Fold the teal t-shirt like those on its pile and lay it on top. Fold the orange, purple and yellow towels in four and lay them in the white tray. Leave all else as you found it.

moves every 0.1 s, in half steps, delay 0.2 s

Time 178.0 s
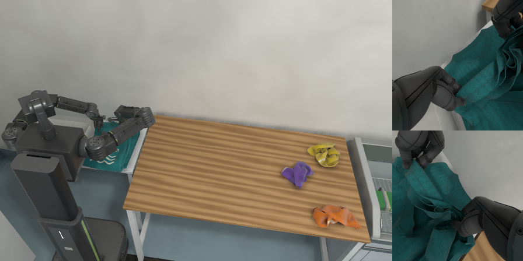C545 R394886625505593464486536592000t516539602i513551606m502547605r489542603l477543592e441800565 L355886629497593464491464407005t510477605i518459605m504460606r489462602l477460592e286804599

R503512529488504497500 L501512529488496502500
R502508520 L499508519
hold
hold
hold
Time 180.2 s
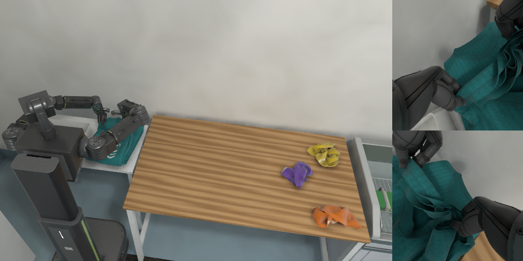C545 R397887636503590456492544589000t516539602i513551606m502547605r489542603l477543592e433804572 L358888642496590456490455411005t510477605i518459605m504460606r489462602l477460592e296811598

R504498506 L501496509
R504496506501502498500 L501496507
R504496506 L500496504500502500500e550538480
R505496509500504500500 L503494503500504500500e553538477
R504498506 L503496499500506500500e555538477
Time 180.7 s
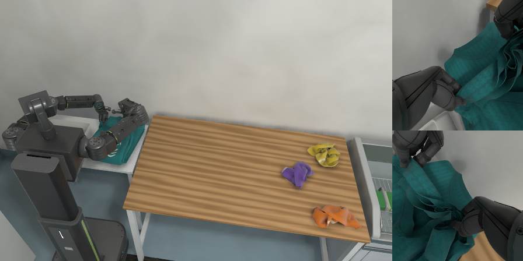C545 R398887638503590456493544589000t516539602i513551606m502547605r489542603l477543592e431804573 L359887645494590456488456411005t510477605i518459605m504460606r489462602l477460592e300812597

R504498506 L503496497
R504496506501502498500 L504496495498506499500
R504496506 L502494496
R504496506501502498500 L499494493
R504498502501502498500 L496494488
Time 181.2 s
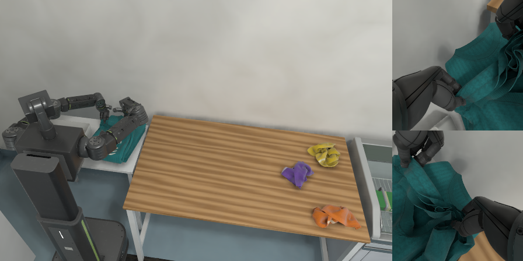C545 R399887641502590456494544589000t516539602i513551606m502547605r489542603l477543592e430805573 L360887649493590456487455411005t510477605i518459605m504460606r489462602l477460592e304816595

hold
hold
hold
hold
L495494476
